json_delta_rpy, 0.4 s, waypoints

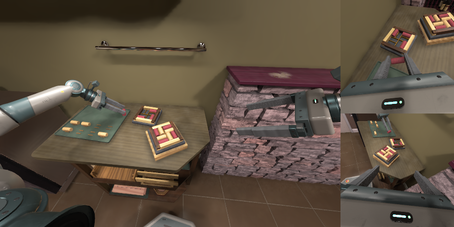R 475 -166 1098, 35 68 -65, 92 -39 8, 128. L 614 455 905, 39 -59 -71, -82 -58 3, 50. Base. Camera 136 21 1366, 73 18 -66, 24 -97 0

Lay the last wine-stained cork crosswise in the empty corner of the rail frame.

{"right": {"rotation": {"roll": 0.1, "pitch": 0.0, "yaw": 0.0}}, "left": {"position": {"x": 67.5, "y": -62.3, "z": -2.2}, "rotation": {"roll": -0.8, "pitch": -2.2, "yaw": -24.5}, "grip": 0.31}}
